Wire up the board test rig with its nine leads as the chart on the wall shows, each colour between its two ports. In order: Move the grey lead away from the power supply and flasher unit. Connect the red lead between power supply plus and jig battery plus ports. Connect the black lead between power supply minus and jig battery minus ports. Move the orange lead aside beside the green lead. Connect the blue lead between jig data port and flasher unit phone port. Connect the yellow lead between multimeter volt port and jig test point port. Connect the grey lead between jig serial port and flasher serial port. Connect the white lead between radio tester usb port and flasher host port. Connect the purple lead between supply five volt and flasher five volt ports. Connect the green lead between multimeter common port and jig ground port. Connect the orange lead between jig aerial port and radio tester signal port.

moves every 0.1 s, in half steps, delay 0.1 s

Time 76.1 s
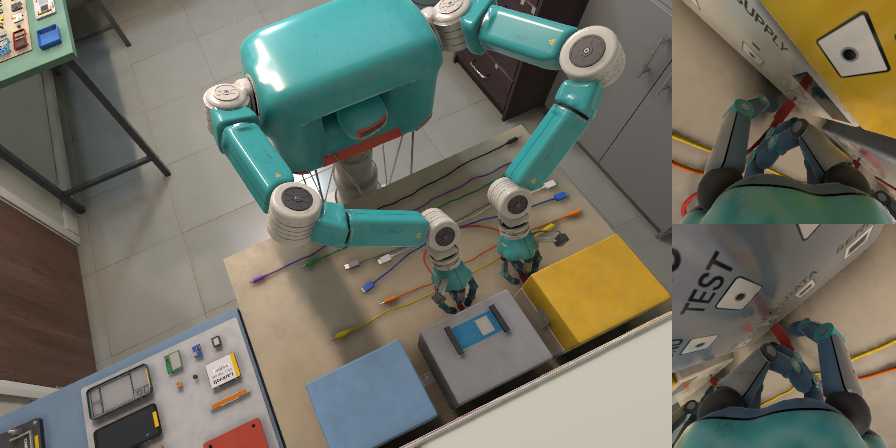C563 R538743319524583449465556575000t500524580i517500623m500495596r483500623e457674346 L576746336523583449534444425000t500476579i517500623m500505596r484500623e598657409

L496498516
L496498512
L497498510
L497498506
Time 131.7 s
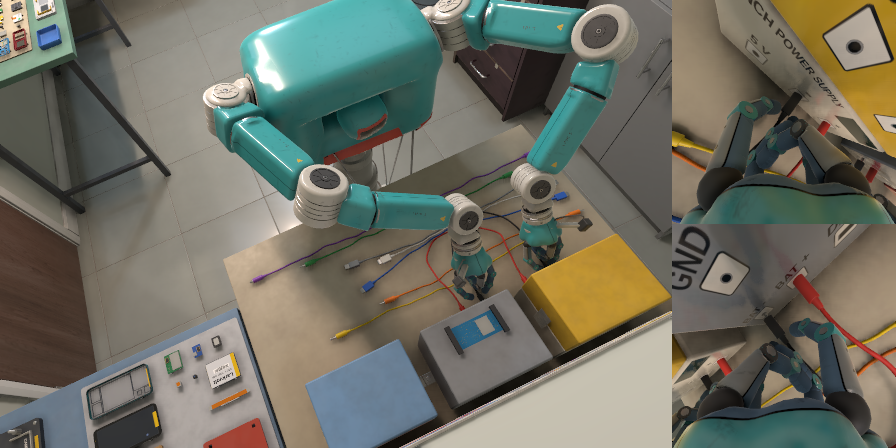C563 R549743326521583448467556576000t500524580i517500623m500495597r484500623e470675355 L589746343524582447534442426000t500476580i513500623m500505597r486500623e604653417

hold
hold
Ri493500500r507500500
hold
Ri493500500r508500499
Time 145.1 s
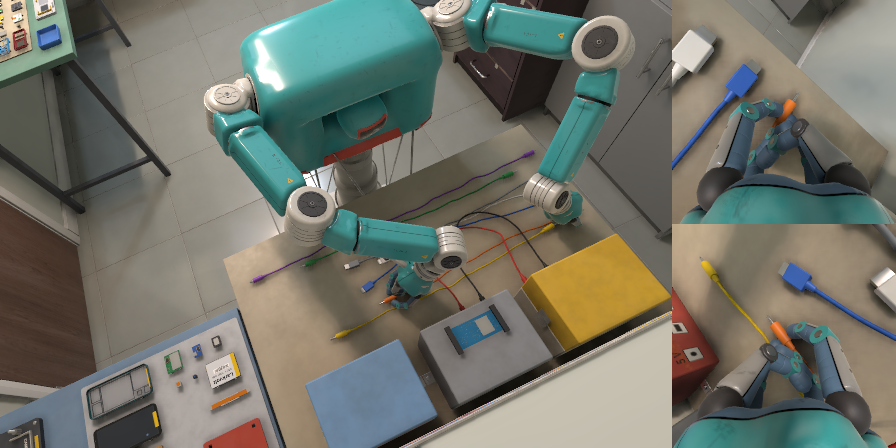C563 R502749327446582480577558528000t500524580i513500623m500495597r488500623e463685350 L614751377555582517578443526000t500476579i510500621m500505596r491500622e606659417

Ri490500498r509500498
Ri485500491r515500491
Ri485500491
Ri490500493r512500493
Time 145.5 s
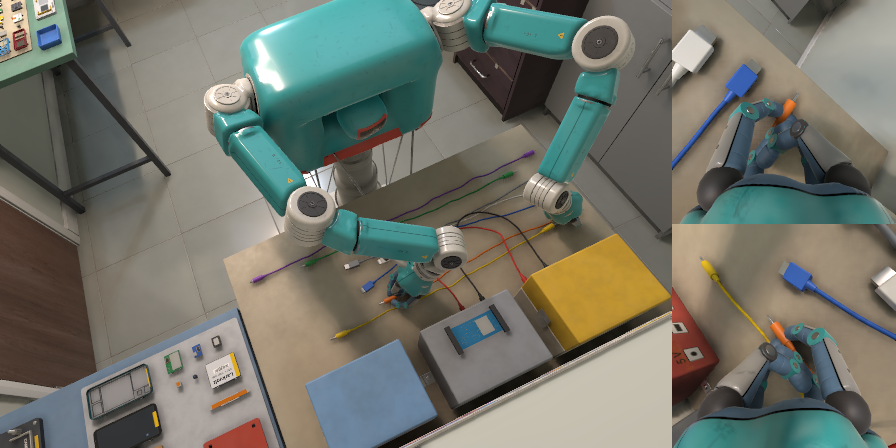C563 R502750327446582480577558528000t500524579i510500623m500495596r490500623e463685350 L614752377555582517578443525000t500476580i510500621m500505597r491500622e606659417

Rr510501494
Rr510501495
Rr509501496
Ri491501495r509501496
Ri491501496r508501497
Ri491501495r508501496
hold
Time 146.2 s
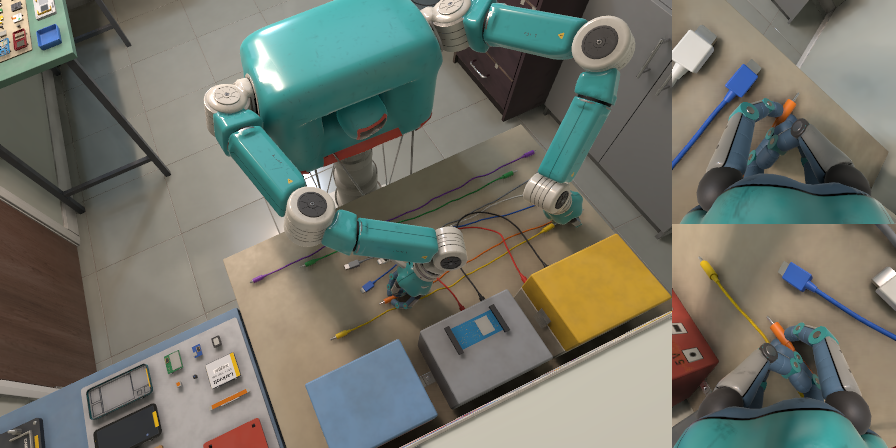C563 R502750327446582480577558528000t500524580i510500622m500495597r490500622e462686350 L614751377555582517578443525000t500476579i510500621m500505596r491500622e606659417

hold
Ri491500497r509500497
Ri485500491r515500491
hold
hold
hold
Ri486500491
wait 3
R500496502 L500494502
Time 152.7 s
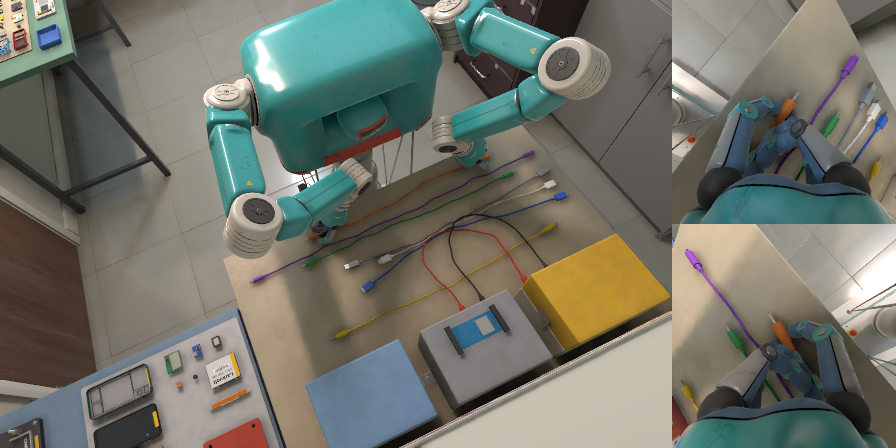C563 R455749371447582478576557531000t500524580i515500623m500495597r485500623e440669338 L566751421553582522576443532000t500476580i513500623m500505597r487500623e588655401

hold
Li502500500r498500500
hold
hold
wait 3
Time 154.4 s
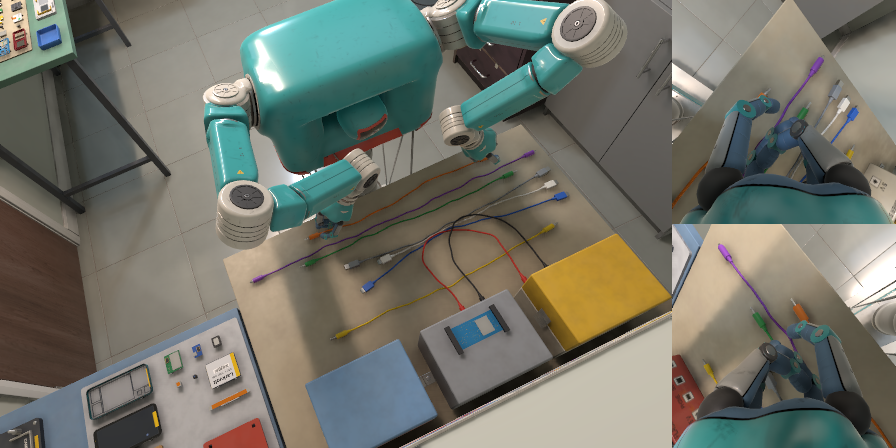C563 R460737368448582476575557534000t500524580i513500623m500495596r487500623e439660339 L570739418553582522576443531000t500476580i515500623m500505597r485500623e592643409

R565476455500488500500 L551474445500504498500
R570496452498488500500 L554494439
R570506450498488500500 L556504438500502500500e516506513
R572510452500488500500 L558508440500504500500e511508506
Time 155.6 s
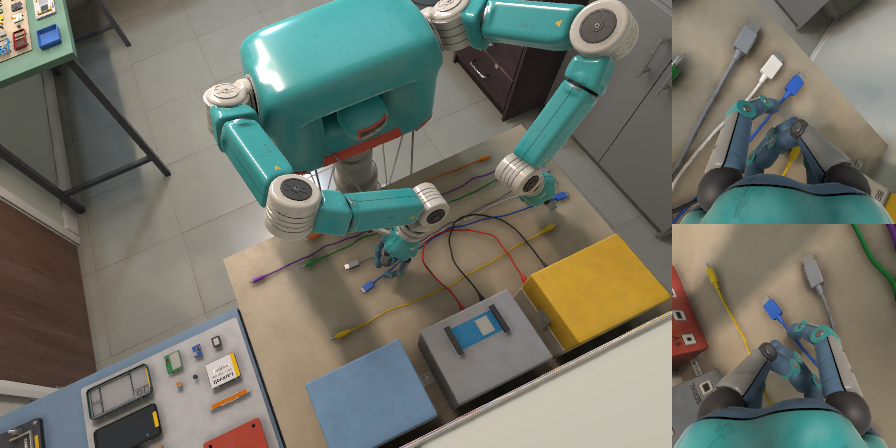C563 R497743342453582467567557547000t500524579i513500623m500495596r487500623e458668346 L599745386554582519577443528000t500476580i515500623m500505597r485500623e602650416

hold
hold
R489498494 L511498506500502500500
R478500487 L525500512500504500500
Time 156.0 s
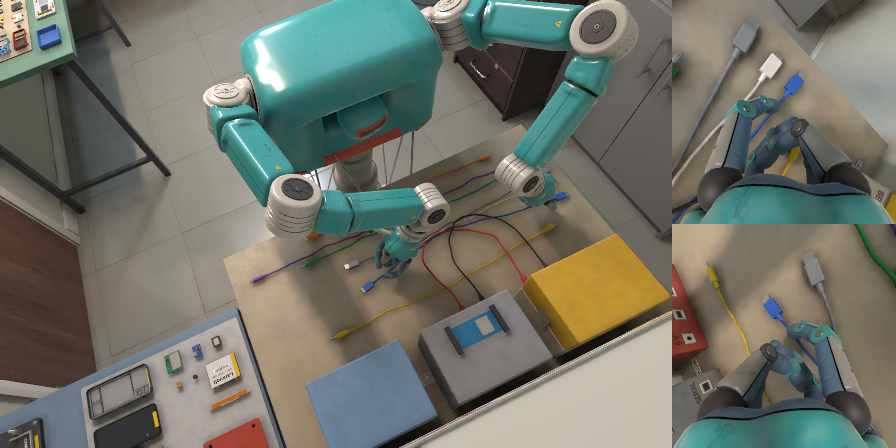C563 R497743342453582467567558547000t500524580i513500623m500495597r487500623e458669347 L599745386554582519577443528000t500476579i515500623m500505597r485500623e602650416

R468504481 L534504517500506500500e526510528
R465506478 L540506518500506500500e533518535
R470512483 L532512515500504500500e523516524
R483516491 L519516509e511516508
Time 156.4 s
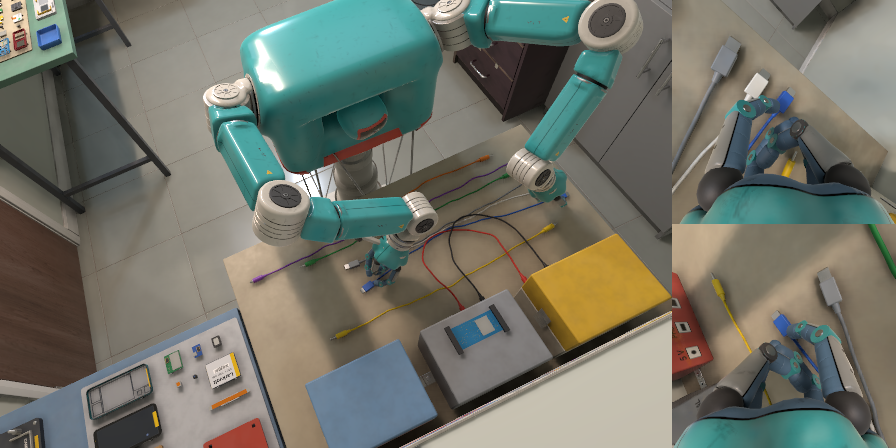C563 R490744337453582467567557547000t500524579i513500623m500495596r487500623e453668344 L607746389555582517578443525000t500476580i515500623m500505597r485500623e608652422

R492516497 L508514503
R498514500 L502514502
R500512502 L498512500
R500510502 L498510500
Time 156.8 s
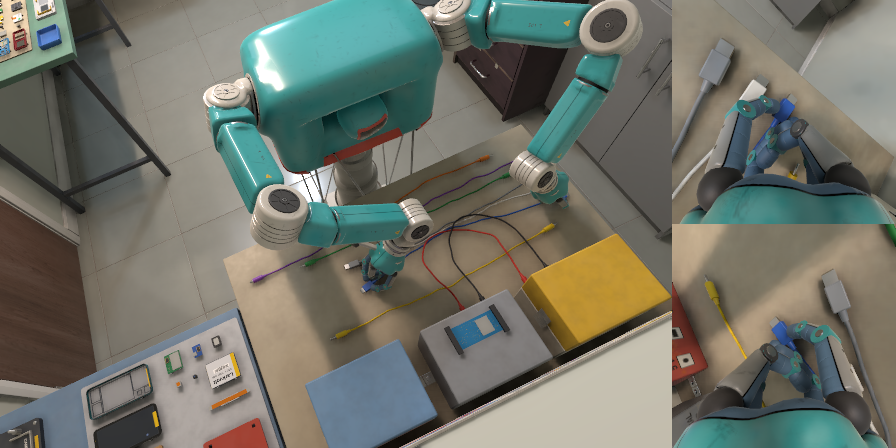C563 R489748336453582467567558547000t500524580i513500623m500495597r487500623e451670343 L609750390555582517578443524000t500476580i515500623m500505597r485500623e609655423

R499508504 L500508502
R499508504 L500506502
R500506502i499500500r503500499 Li500500501
Ri498500500r504500499 Lr501500501
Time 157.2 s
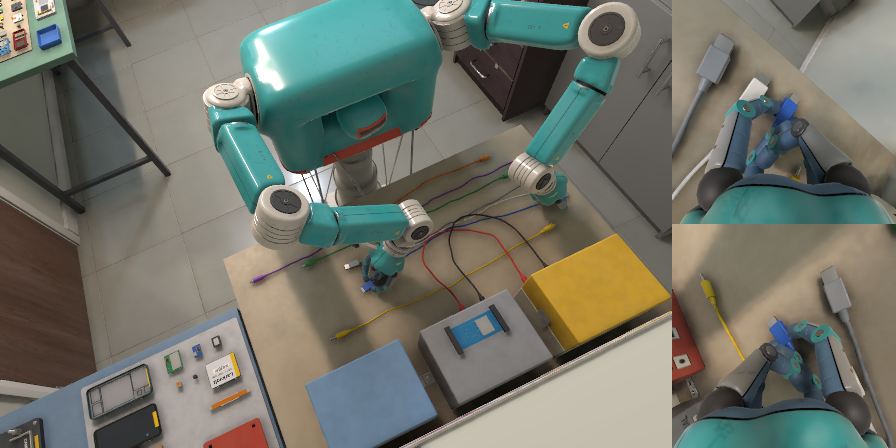C563 R489750336453582466567558546000t500524580i514500623m500495597r485500623e452672343 L608751390555582517578442524000t500476579i515500623m500505597r485500623e609656422

Ri498500501
Ri497500501r506500499 Li500500502
Rr507500499 Li492500500r508500500
Li485500492r515500492
Ri498500499r508500497
Li487500492r512500492
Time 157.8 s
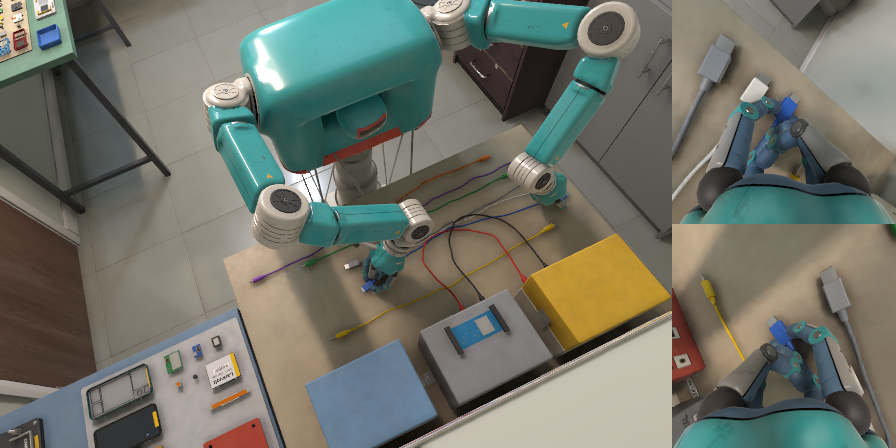C563 R489749337453582466567558547000t500524580i513500624m500495597r486500624e452672343 L608751390555582517578442524000t500476580i514500624m500505597r487500624e609656422

Li488499493
Li489499494
Li489499495
Li489499495r510499495
Li490499495r510499495
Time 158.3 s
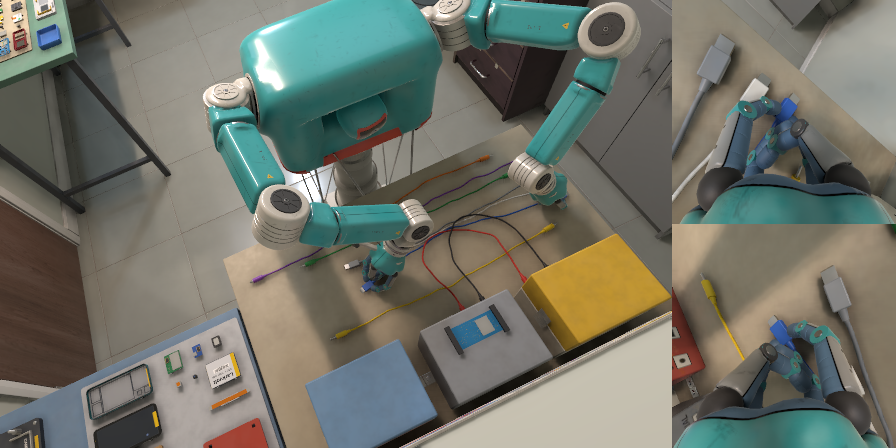C563 R489749336453582466567558547000t500524580i514500624m500495597r487500624e452672343 L608751390555582517578442524000t500476580i513500622m500505597r488500622e609656422

Li490499495r510499495
Li490499495r510499495
Li490499496r510499495
Li491498496r509499495
Li492500500r509500498
Li486500493r515500491
hold
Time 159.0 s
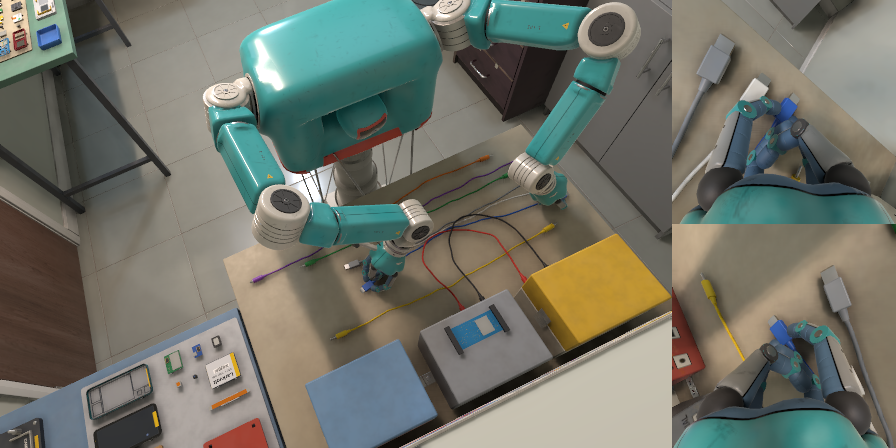C563 R489749336453582466567558547000t500524580i514500624m500495597r487500624e452672343 L608751390555582517578442524000t500476580i513500622m500505597r488500622e609656422

Lr516500490
Lr515500491
hold
hold
hold
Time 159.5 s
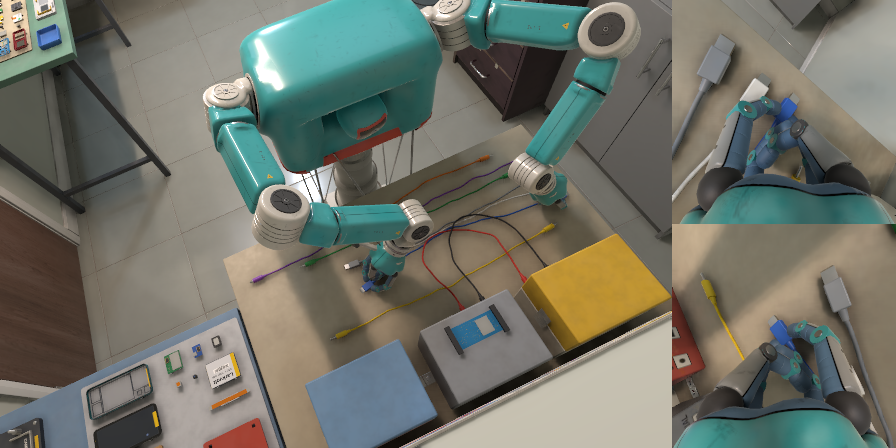C563 R489749336453582466567558547000t500524579i514500624m500495596r487500624e452672343 L608751390555582517578442524000t500476580i513500622m500505597r488500622e609656422

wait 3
Ri485500492r515500491
hold
Ri485500492r515500492
Rr514500493
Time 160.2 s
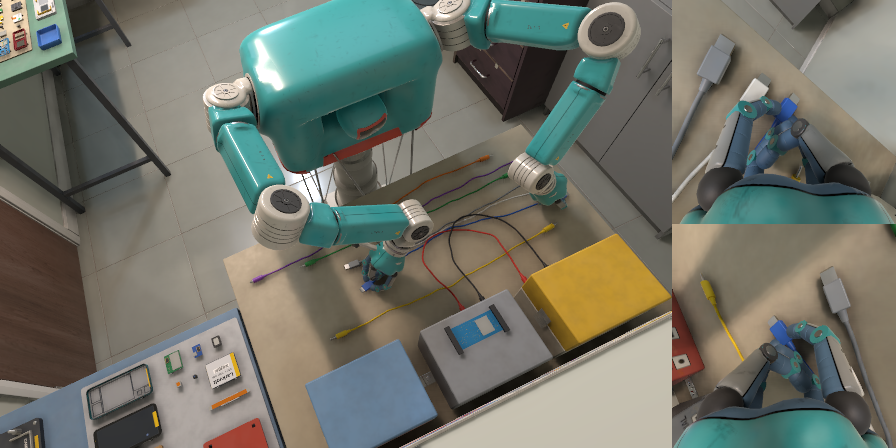C563 R489750337453581466567558547000t500524580i513500623m500495597r488500623e452672343 L608751390555582517578442524000t500476579i513500622m500505597r488500622e609656422

Ri486500493
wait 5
Ri485500492r515500492
hold
Rr515500491
hold
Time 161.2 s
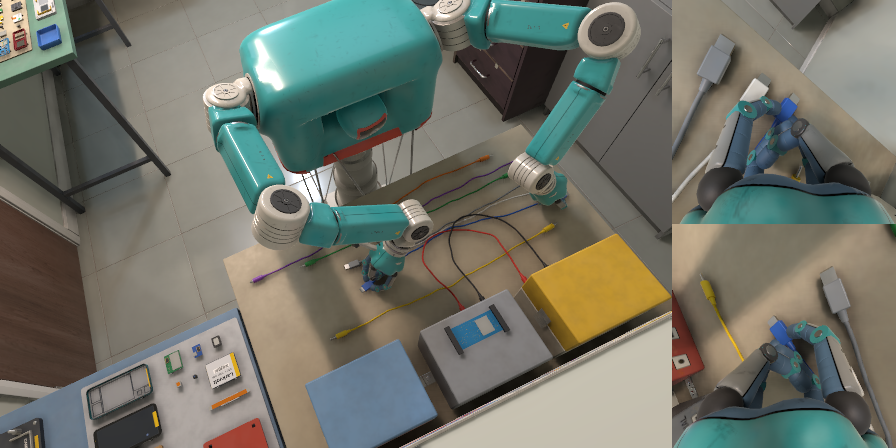C563 R489750337453582466567558547000t500524580i513500623m500495597r488500623e452672343 L608751390555582517578442524000t500476579i513500622m500505596r488500622e609656422

hold
hold
Ri485500492
hold
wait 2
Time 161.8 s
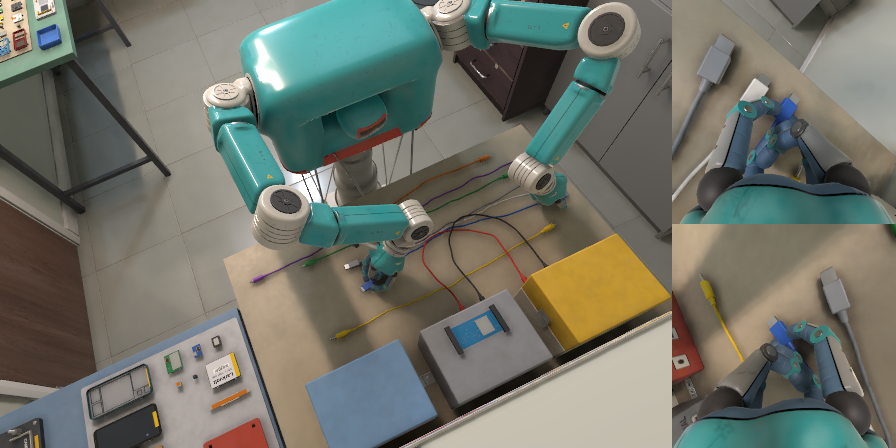C563 R489750337453582466567558547000t500524580i513500623m500495597r488500623e452672343 L608751390555582517578442524000t500476580i513500622m500505597r488500622e609656422

R500496500 L500496500
R500488500 L500488500
R502478502e500480500 L498478500
R501472504 L496474501
L495482503
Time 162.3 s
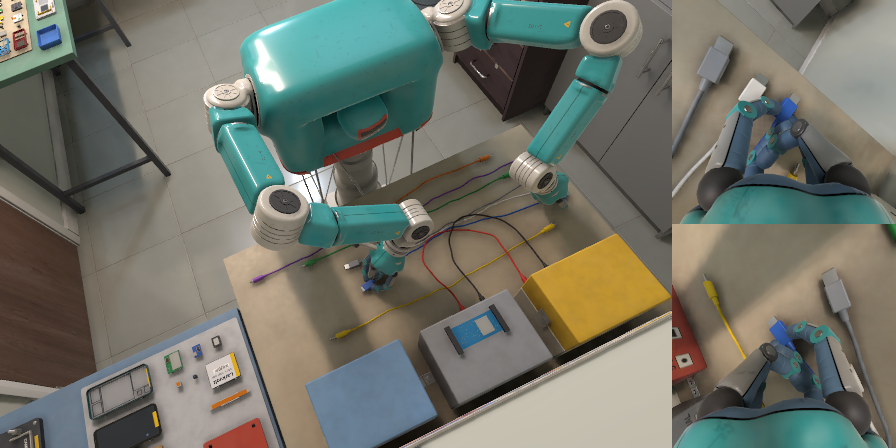C563 R489748336453582467567557547000t500524580i513500623m500495597r488500623e452670343 L608749389555582517578443524000t500476580i513500622m500505597r488500622e609655423

R500492502 L498492502i487500493
hold
Li487500494
R500494502 L497494504500502500500
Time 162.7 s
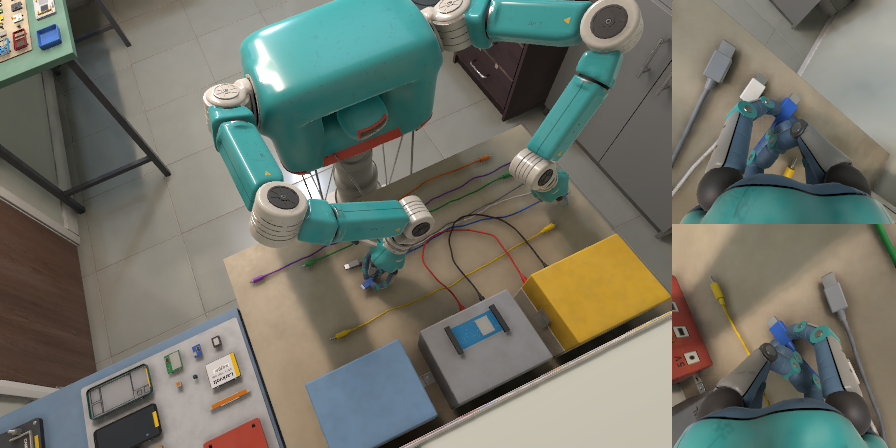C563 R489746337453582467567557547000t500524580i513500623m500495597r488500623e451668343 L608747389555582517578443524000t500476580i514500622m500505597r488500622e609654423

R497478508500494500500 L487478506500508500500
R492458515500486500500 L470460510500516500500
R477448533500478500500 L442456522500524498500
R462450549500470500500 L422460535500530498500
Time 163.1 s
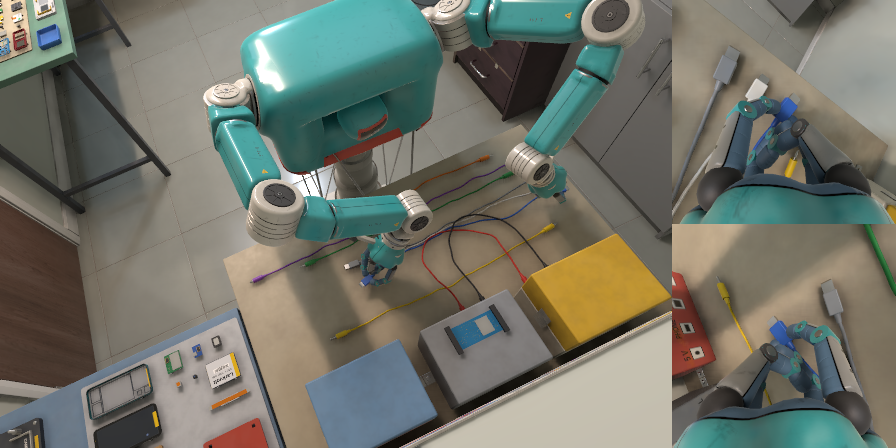C563 R488741338455582464564557550000t500524580i513500623m500495597r488500623e450665343 L605743390556582513580443519000t500476579i514500623m500505596r489500622e609651425

R453452554500466500500 L413464539500532500500e476468486
R453454554500468500500 L415468540500530500500
R466470537500478500500 L441480528500520500500
R483484518502488500500 L470490514502510500500
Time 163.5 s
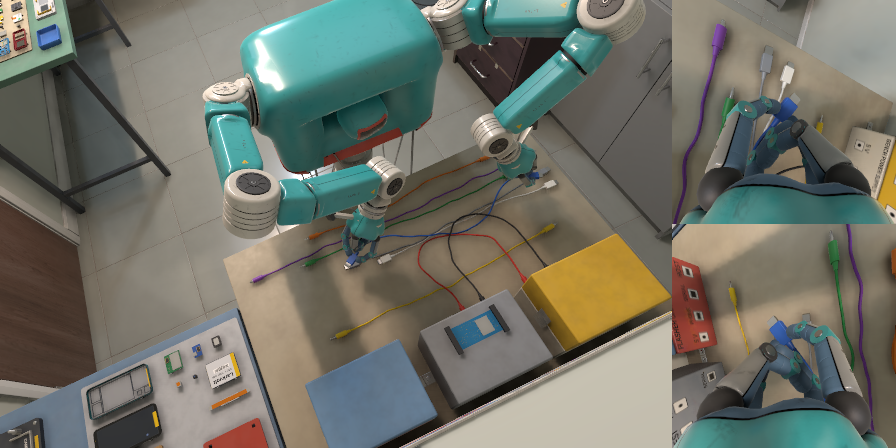C563 R479731349465582454550558564000t500524579i513500623m500495596r488500623e442654342 L587735398558582500582442500000t500476580i514500623m500505597r489500622e604644422

R493490509502494500500 L483494506502506500500
R493492509500494500500 L483492506500506500500
R490490511500494500500 L483492507500506500500
R490490511500494500500 L483492507500506500500
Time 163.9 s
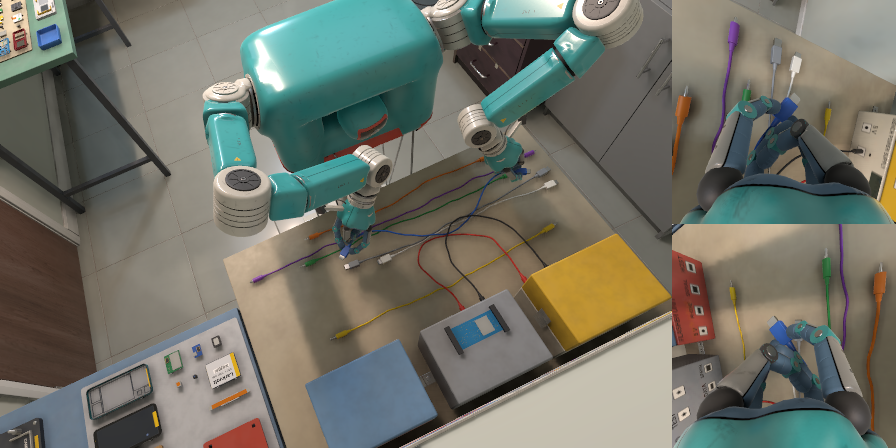C563 R476729352468582452545557568000t500524580i513500623m500495597r488500623e440652342 L581734399558582496581442494000t500476580i514500623m500505597r489500622e602643420

R493490509500494500500 L483492506500504500500
R493490509500494500500 L481494505500506502500e485492490
R490490511500494500500 L463504503501512504500e428444465
R490490511500494500500e497488504 L465504507503512505500e343386452
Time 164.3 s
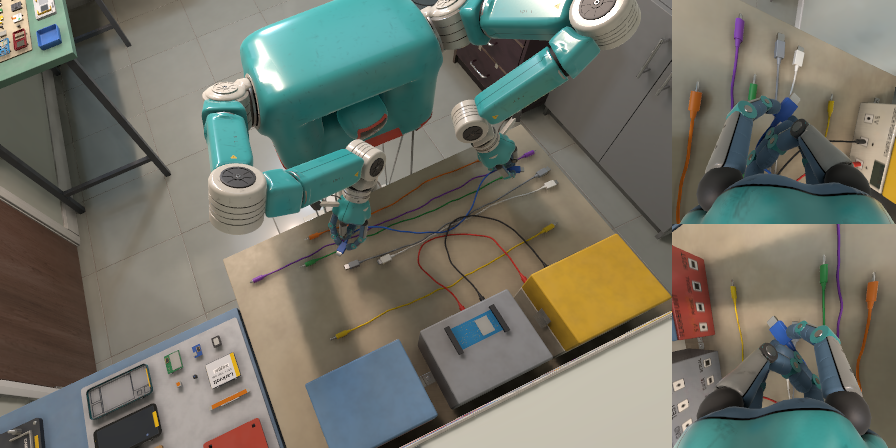C563 R475727353471582451543557570000t500524580i513500623m500495597r488500623e438650342 L578733400557582494581442492000t500476579i514500623m500505597r489500622e600641418

R487490506500492500500 L486484502500506498500e312374476
R484486496498482500500 L472470482497510495500e385432495
R484482485498472500500 L439472460498522500500e456486495
R487482476500468500500 L423478446500530502500
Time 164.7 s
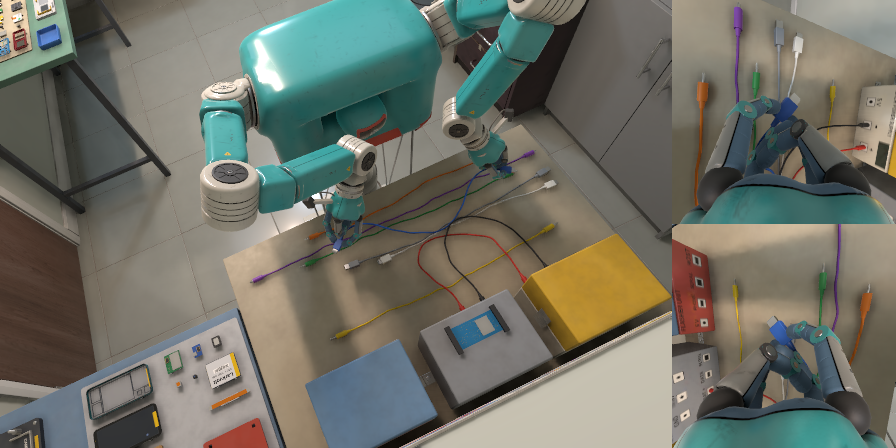C563 R472725354475582448536557574000t500524580i513500623m500495597r488500623e436647342 L570731399557582489580442484000t500476580i514500623m500505597r489500621e569621412

R484482471500468500500 L420478439500532500500
R482482471500468500500 L420476441500530500500
R486482472500468500500 L422478442500530500500
R486484472498470500500 L422478440500532500500
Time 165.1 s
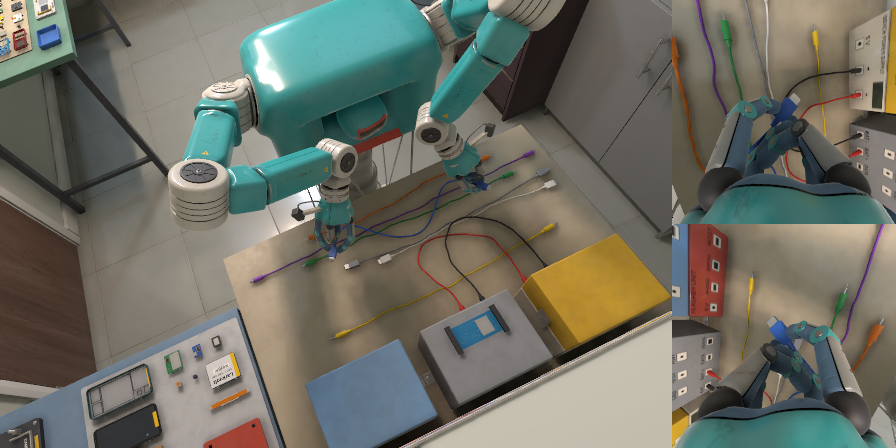C563 R469722348489582444517557580000t500524580i513500623m500495597r488500623e423644342 L553726385552582476574443466000t500476579i514500623m500505596r489500621e560619410

R484486469498470500500 L422478438500532500500
R489488464500468502500 L427482436500532500500e465506491
R496496459500470502500 L433492433500532502500e470512485
R506512448500472500500 L447508423500532502500e480526475
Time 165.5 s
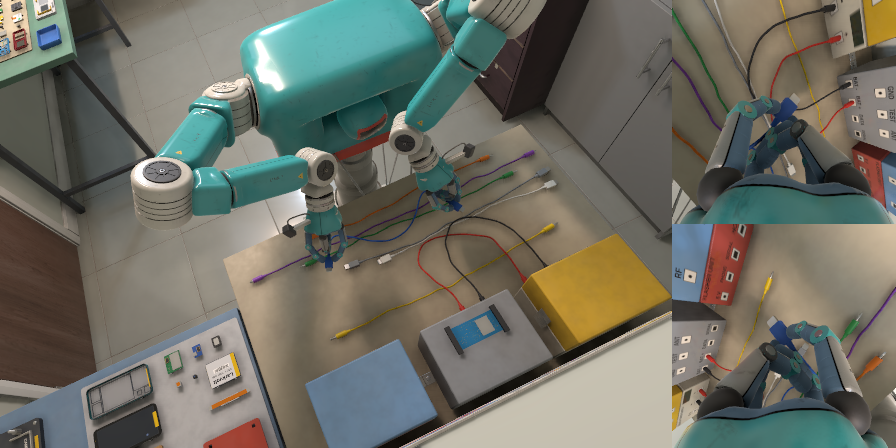C563 R467719341502582443497557582000t500524579i513500623m500495596r488500623e408643342 L537722371545582465564442449000t500476580i514500623m500505597r489500621e551620407

R514526437500474500500 L458520415500534500500
R518530432500476500500 L464526414500534500500
R518530432498476500500 L464528414500532502500
R518532434498476500500 L467528412500532502500
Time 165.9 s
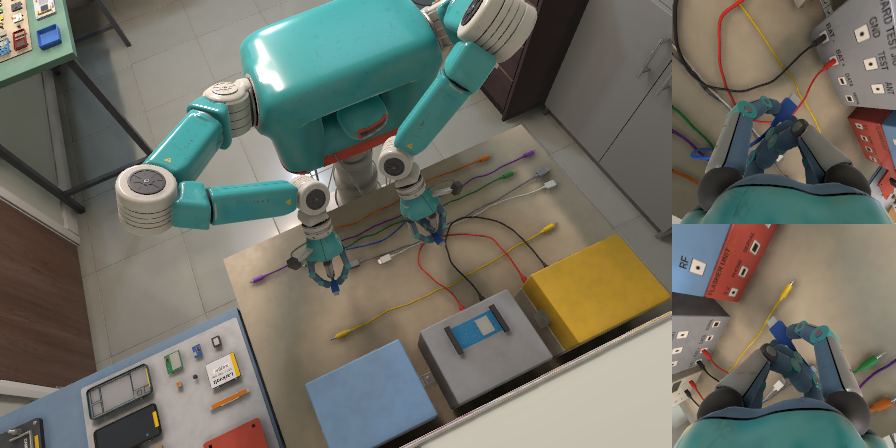C563 R470724327513582445480557580000t500524580i513500623m500495597r488500623e400648342 L526726352535582455549443434000t500476580i514500623m500505597r489500621e548627401

R522536433500480500500 L473532413498530500500e493552469
R527544429500488500500 L492540416498520500500e495558469
R529550430500494502500 L512546421500510500500e501564470
R525548439500500502500 L520544434502504500500
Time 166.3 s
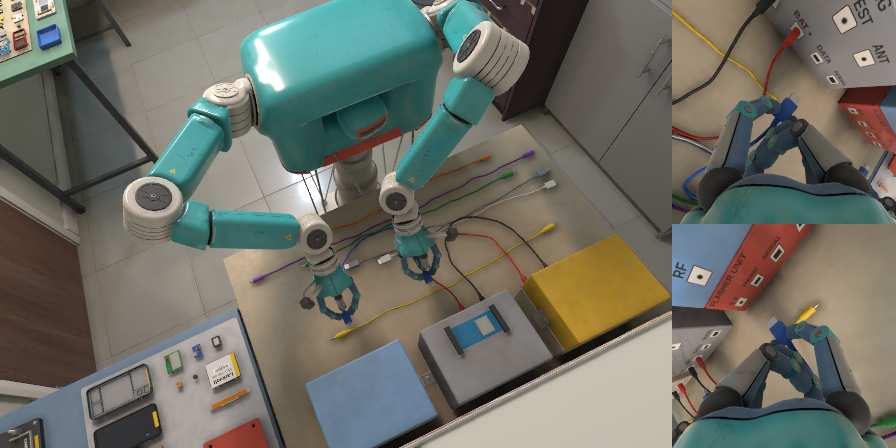C563 R475733311521582447469557576000t500524580i513500623m500495597r488500623e401654339 L521734332525582449535443426000t500476580i514500623m500505597r489500621e547640394

R521538453500502502500 L520534450
R515526468 L515522466
R509516479500502500500 L510514477
R505506491 L504506488
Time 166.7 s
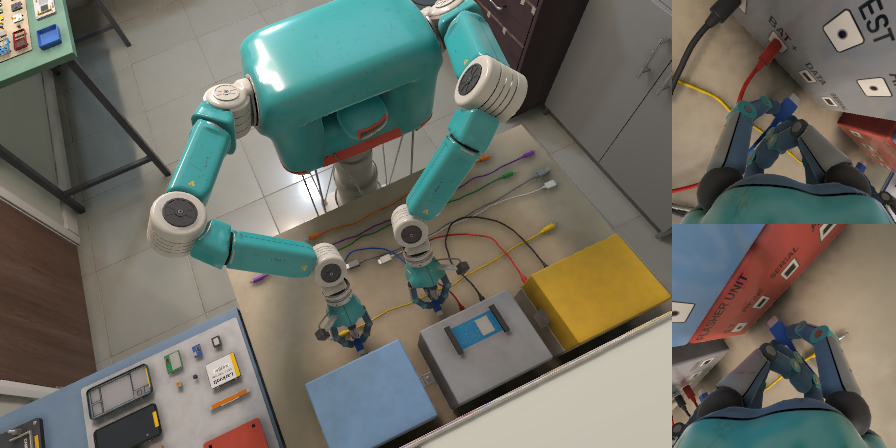C563 R480742300519583447468556576000t500524580i513500623m500495597r488500623e408661337 L525743320524583449533444424000t500476580i514500623m500505597r489500621e548651389

hold
hold
L499496504500500498500
hold
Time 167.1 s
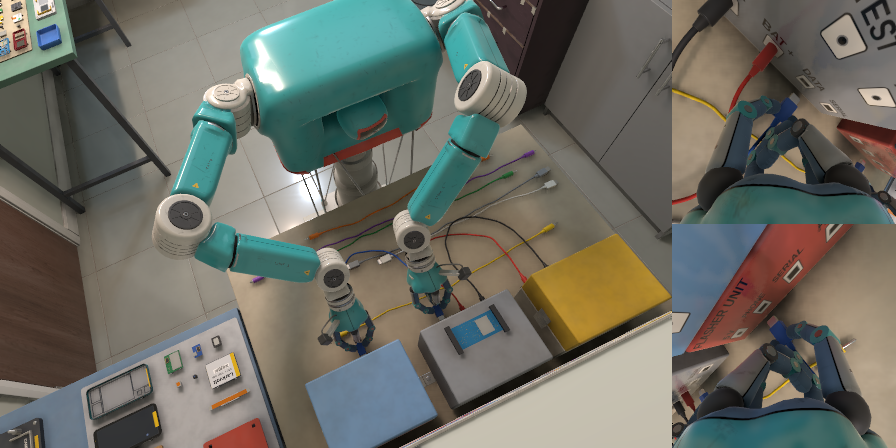C563 R481743298519583447469556576000t500524580i513500623m500495597r488500623e409662336 L526744318524583449533444424000t500476579i514500623m500505596r489500621e549653388

hold
R501498496 L503498496498498502500
R501498492 L503498492498496502500
R503498490 L505496491500494500500
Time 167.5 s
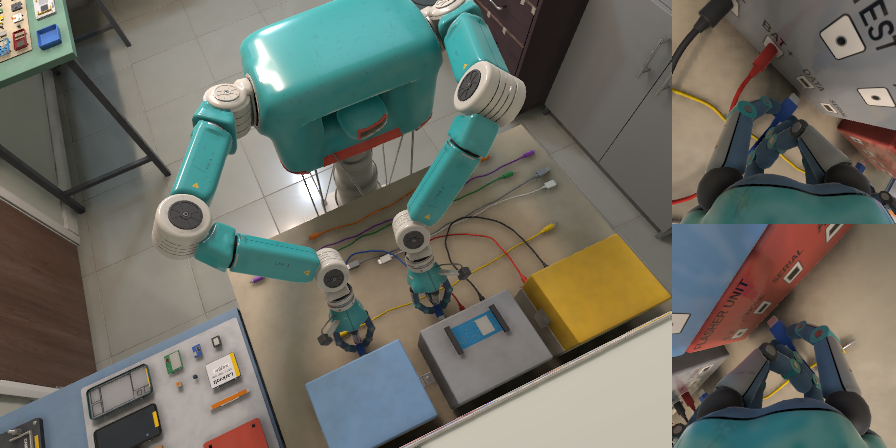C563 R481743298519582447469556576000t500524579i513500623m500495596r488500623e410662336 L526744318524582449533443425000t500476580i514500623m500505597r489500621e548653388

R503498490 L503496490500494500500
R503496490 L503496490498496502500
R503496490 L504496488
R505498495 L503496490500498500500
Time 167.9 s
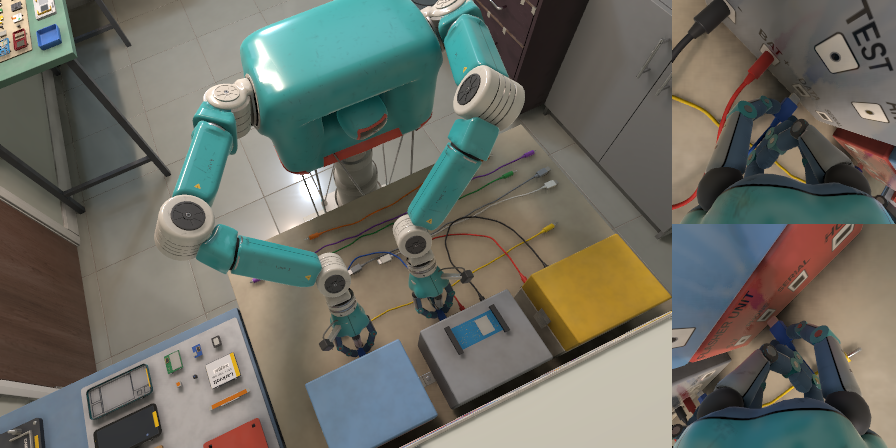C563 R482743295519583447469556576000t500524580i513500623m500495597r488500623e411663336 L527744316526582449537443426000t500476580i514500623m500505597r489500621e548655388

R505498497 L503498494
R503496496 L503498496
R501496496
L500496498
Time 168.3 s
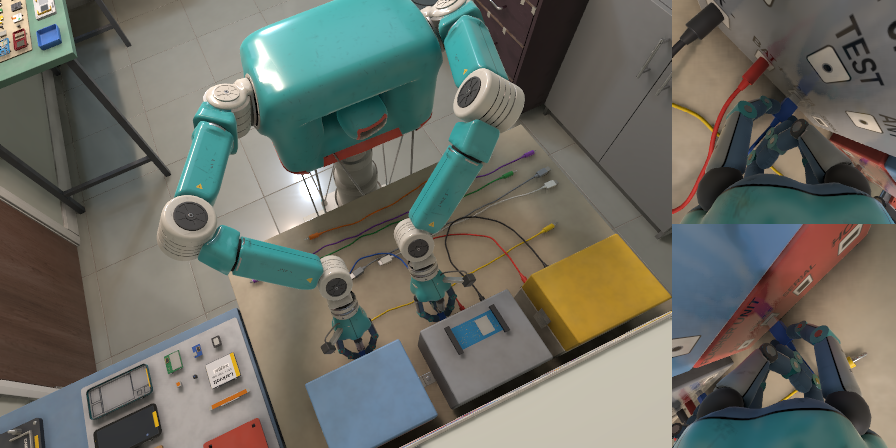C563 R483743294519583447469556577000t500524580i513500623m500495597r488500623e412663336 L528744314526582450537443427000t500476580i515500623m500505597r489500621e548656388

hold
hold
hold
Le516512498
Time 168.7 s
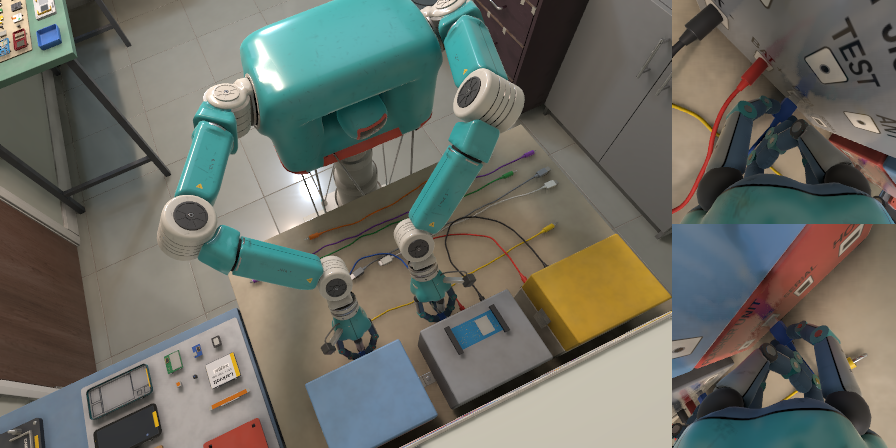C563 R483743294519583447469556576000t500524580i513500623m500495597r488500623e412663336 L528744314526582450537443427000t500476580i515500623m500505597r489500621e548657388

Le537528497
Le543540496
Le539542498
Le536544499
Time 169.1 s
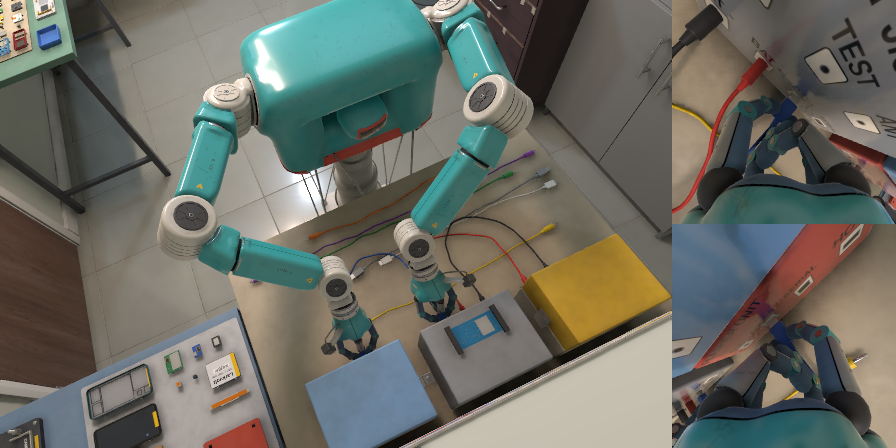C563 R483743294519583447469556576000t500524580i513500623m500495597r488500623e412663336 L528744314526582450537443427000t500476579i515500623m500505597r489500621e555662387

Re502496500 Le534550501
Le532554503
Le526552504
R501498496502500498500 L502498498497500504500e523534506
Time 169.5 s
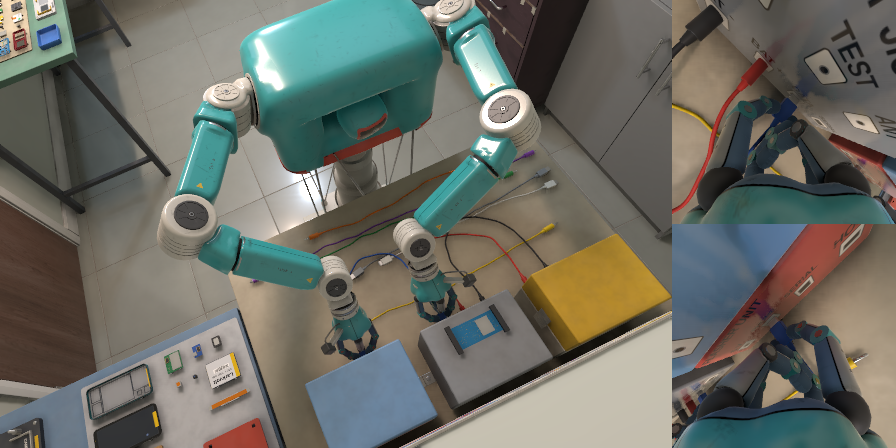C563 R483743294519582447469557576000t500524579i513500623m500495596r488500623e412663336 L528744314526582450537443427000t500476580i515500623m500505597r489500621e562672387

R501496494503500492500 L505496497497500508500e519516505
R501498496504504488500 L507498497494504511500
R501498496504508486500 L507500497494508513500
R499498494506500487500 L505500497494500513500
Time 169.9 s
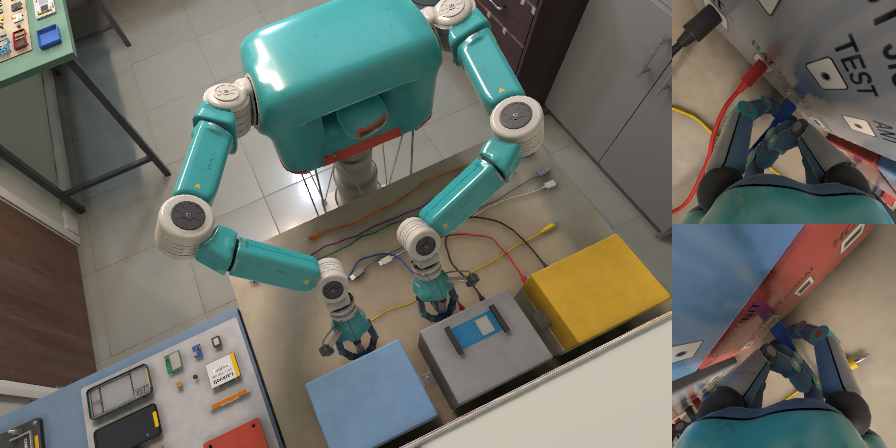C563 R483743294523583449472556578000t500524580i513500623m500495597r488500622e410664336 L528743314522582447539443428000t500476580i515500623m500505597r489500621e567677388

R495498493504488488500 L499498496494488511500
R497498493501494496500 L501500494497494504500
R505498497497508508500 L505500497503508492500
R507498497494504513500 L503498494506504487500
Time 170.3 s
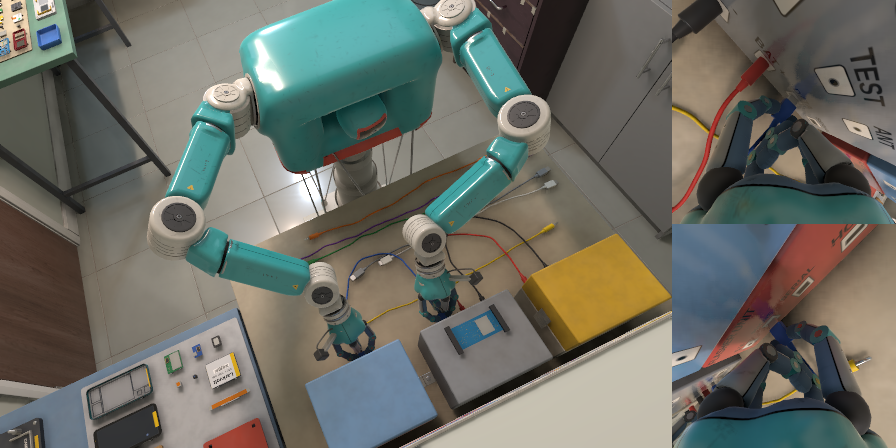C563 R483743293530582452474556579000t500524580i513500623m500495597r488500622e406664336 L528743313517582445545444430000t500476580i515500623m500505597r490500621e570678389

R501498494492492515500 L497500491506490485500
R501498494491496517500 L497500493507496483500
R507498495491510517500 L503500496507510483500
R507498495493504517500 L503500494506504485500
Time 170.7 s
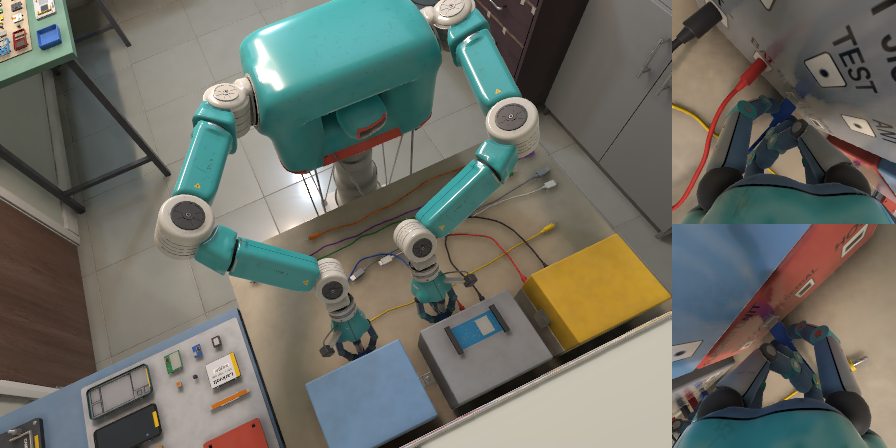C563 R483743293521583448468556576000t500524580i513500623m500495597r488500622e412663336 L528743313526582450539443427000t500476580i515500623m500505597r490500621e564678387

R501498494494490515500 L497500491506490485500
R499498492494496513500 L499498494506496485500
R505498495494510511500 L505500497504510488500
R505498495498504500500 L505500497498504500500
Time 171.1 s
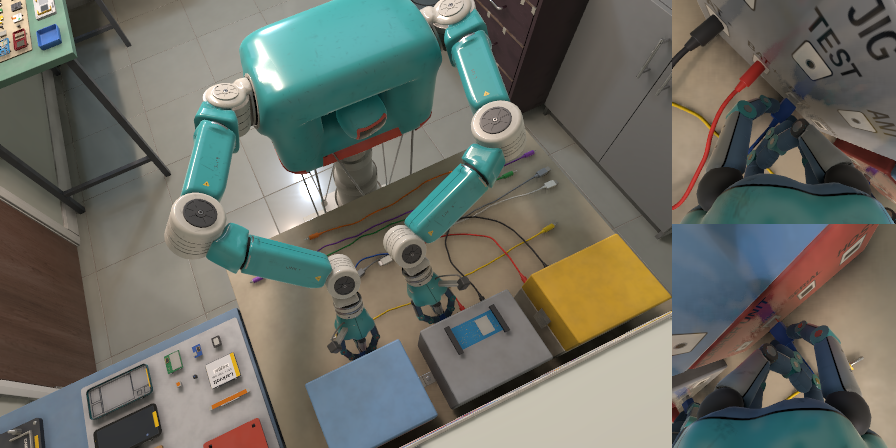C563 R483743293511582444462556574000t500524580i513500623m500495597r488500622e417662336 L528743313536581454532443424000t500476579i515500623m500505597r490500620e557678386

R497498491504490488500 L501498494494490511500
R495498491507496483500 L501498494493496517500
R503498494507510483500 L509500497493510517500
R505498497504508488500 L508500499494508511500
